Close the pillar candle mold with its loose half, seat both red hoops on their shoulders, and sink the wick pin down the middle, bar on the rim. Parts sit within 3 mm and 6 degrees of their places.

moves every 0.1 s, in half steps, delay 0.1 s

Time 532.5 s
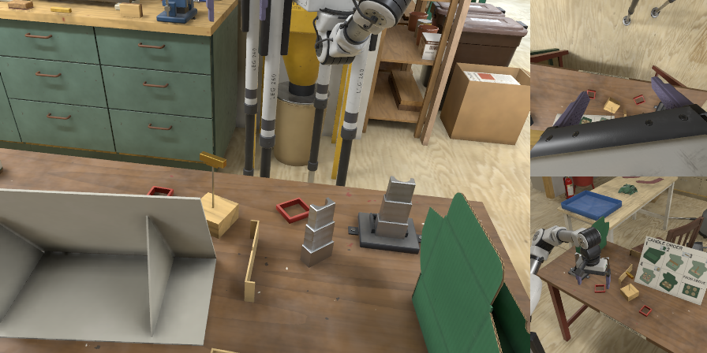C534 R489563502500600499596500526110e568543481

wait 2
R502500496500500500462
R508500482500498500500
R517500462500496500500
R531508431500494500500
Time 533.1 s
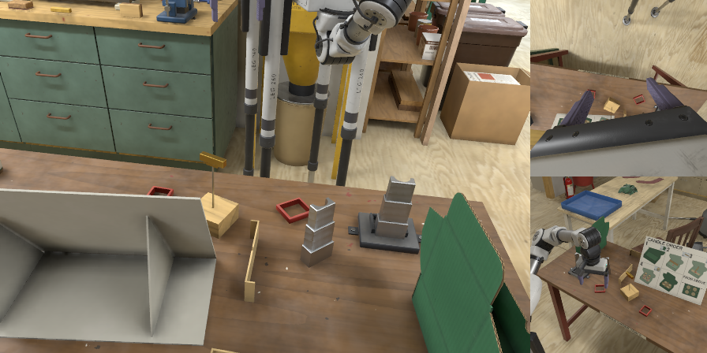C534 R490563501500600499596500527087e569544481

R543520403500490500500
R552534385500488500500
R554546380500488500500e568524504
R555552378500488500500e566518510
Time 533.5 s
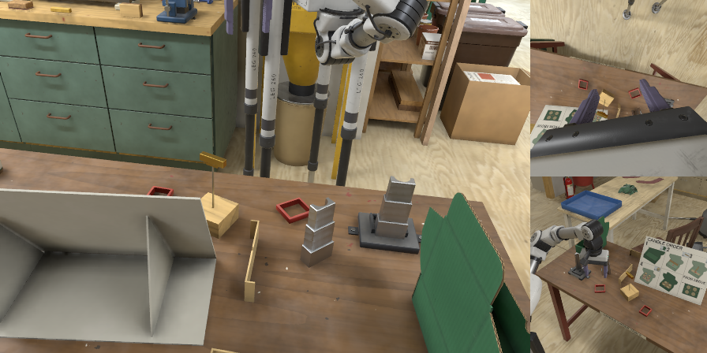C534 R498567483500600500595500533072e577550479

R556552376500486500500e554522507
R554552375500486500500e544514509
R554554375498488499500e533510508
R556552376497488501500
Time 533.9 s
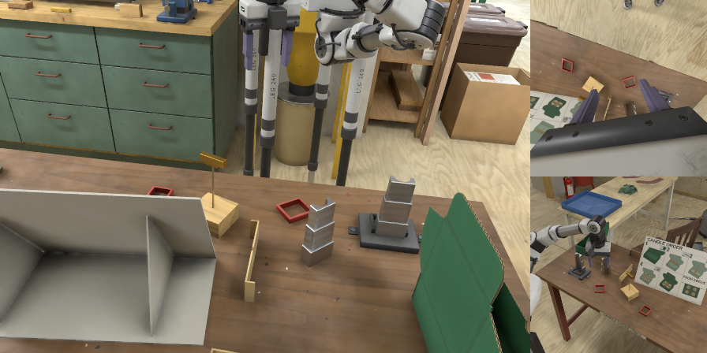C534 R509578458500600501591500541072e588554480

R555552378497488501500
R555554373500486500500
R554554375498488499500
R554552375497488501500
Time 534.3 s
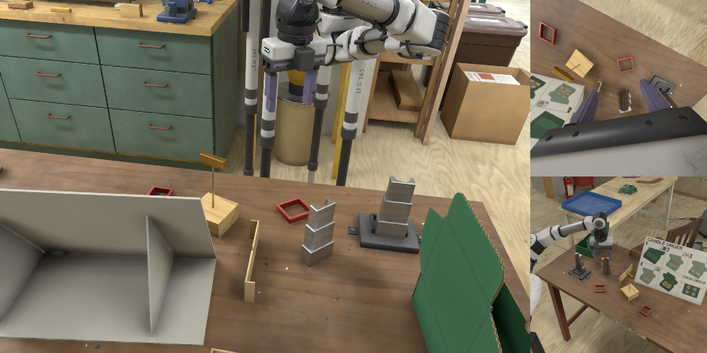C534 R520588433500600501587500549072e591560479

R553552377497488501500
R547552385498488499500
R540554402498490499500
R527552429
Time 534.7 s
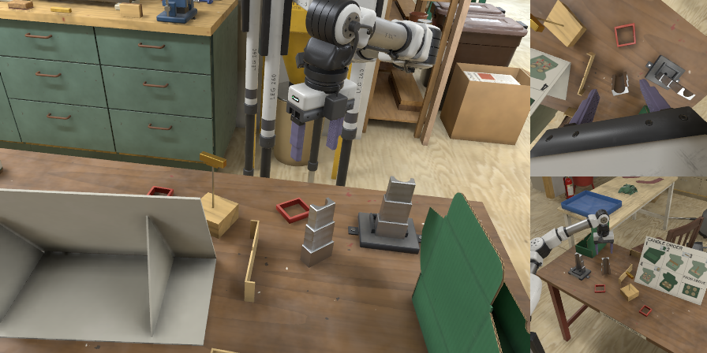C534 R531599409500600501583500556072e586566475

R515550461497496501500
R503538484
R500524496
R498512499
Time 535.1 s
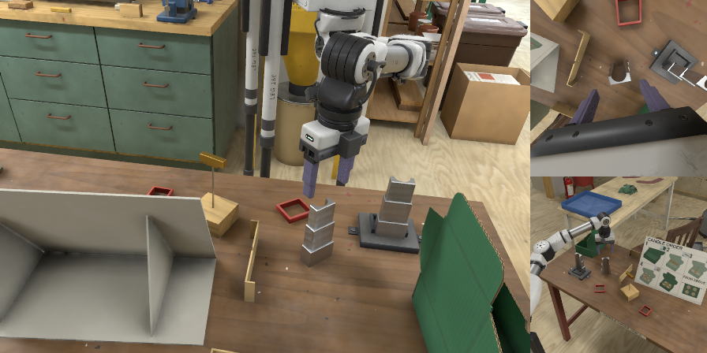C534 R535609399500600500581500558072e583571473

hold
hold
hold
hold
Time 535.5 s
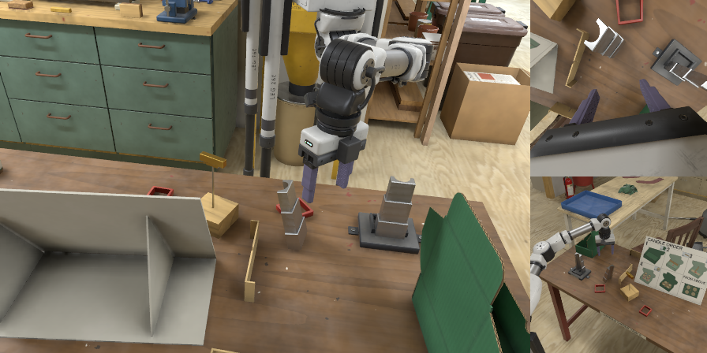C534 R535611399500600500581500558072e584571473

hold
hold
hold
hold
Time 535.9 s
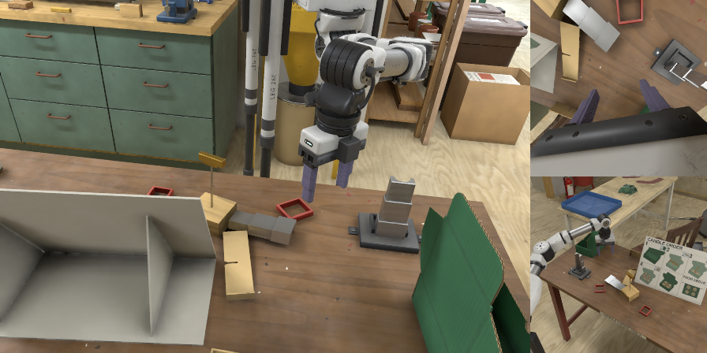C534 R535611399500600500581500558072e584571473

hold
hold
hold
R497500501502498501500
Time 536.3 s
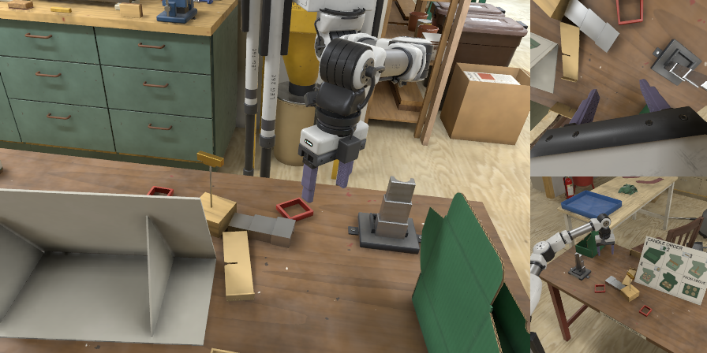C534 R535611399500600500581500558072e584571473

R487500509504488502500
R471504520505478504500
R452516533507462508500
R436534544510450511500
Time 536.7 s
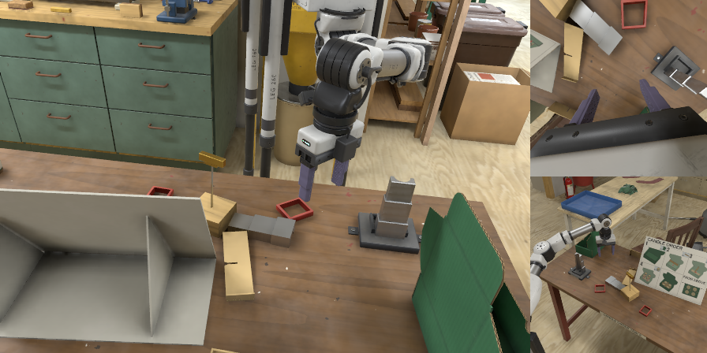C534 R532611401498600502576500564072e583572472

R427554551514442513500
R424568552513440515500
R434576545509446515500
R449578536505456513500
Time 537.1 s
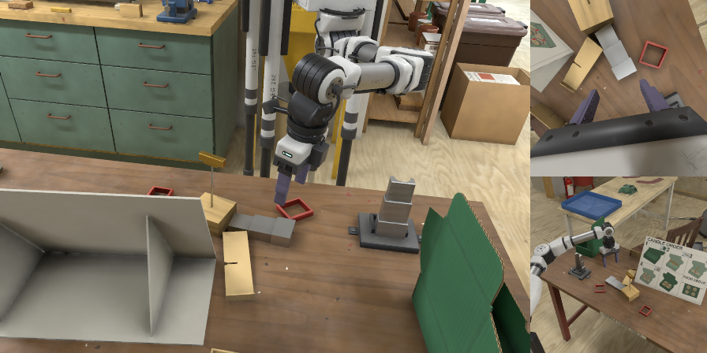C534 R518620411488599507547500588072e586578472

R469574521503472508500
R483566510502486505500
R492548503
R499528502
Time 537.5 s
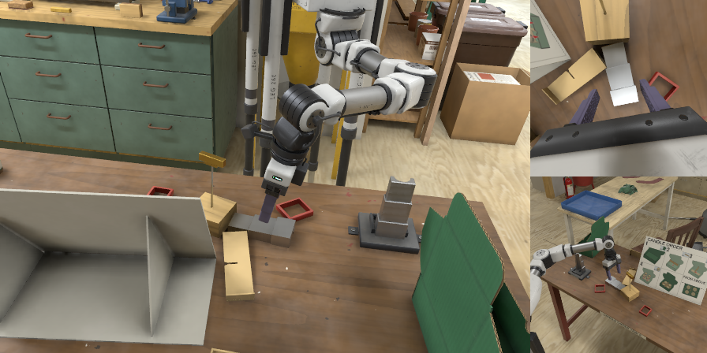C534 R510635416481598506527500596072e589587472

R500510500
hold
hold
hold
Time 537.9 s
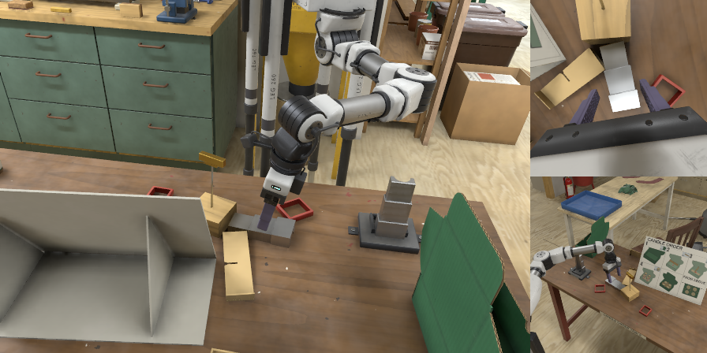C534 R510639416480598505527500596072e590589472

hold
R500504500
R499512502
R498526504500498500500
R498536505
R498544504
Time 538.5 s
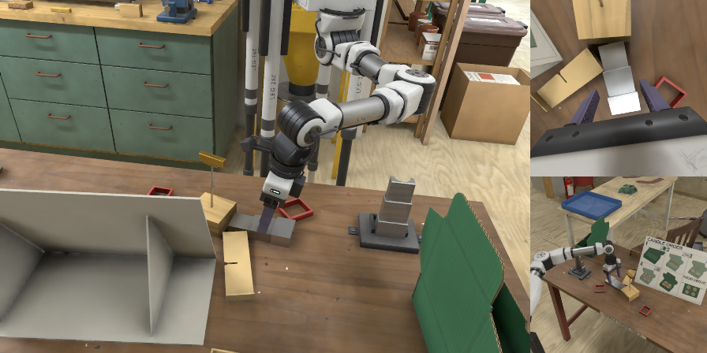C534 R510642417480598505526500597072e590590472

R500544500500500500460
R501532498500500500460
R500518500500500500460
R500508500
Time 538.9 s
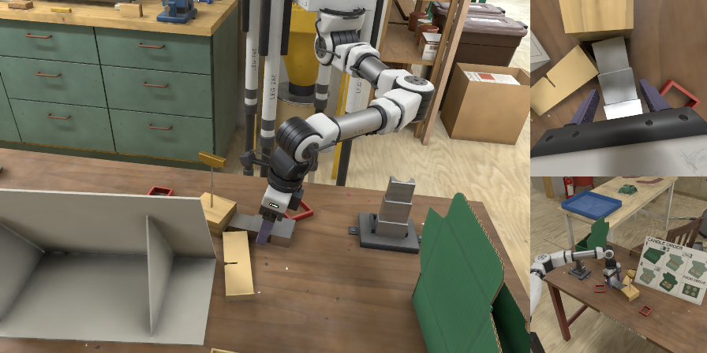C534 R510650417480598505526500597072e590594472

R500502500500500500460
R500500500500500500460
R500500500500500500490
R500500500500500500490
R500500500500500500490
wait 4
R503494499
R505486498
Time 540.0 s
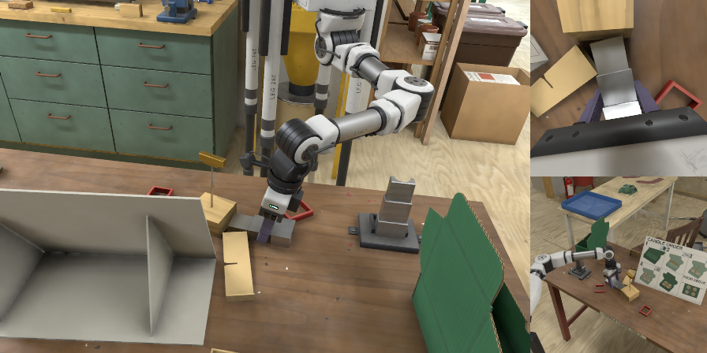C534 R510650417480598505526500597052e590595472

R510470498
R512460497
R519462493500506500500
R524476485500512500500
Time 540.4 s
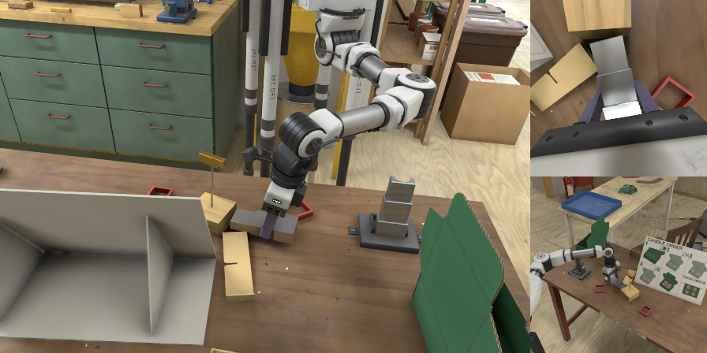C534 R511646416480598505526500597052e591592473

R529488474500526500500
R534496463500538500500
R539498456500548500500
R541498453499552502500
